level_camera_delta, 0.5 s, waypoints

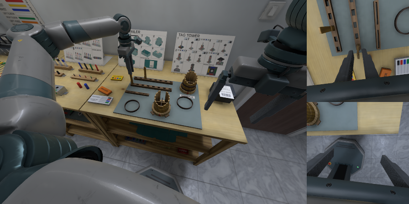R 250 276 192, 0 100 0, 93 0 -38, 128. L -150 388 601, 0 100 0, -21 0 -98, 22. Base. Camera 520, 0 76 65, 100 0 0

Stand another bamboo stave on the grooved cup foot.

R500500500 L500505500500500500478 B500500500
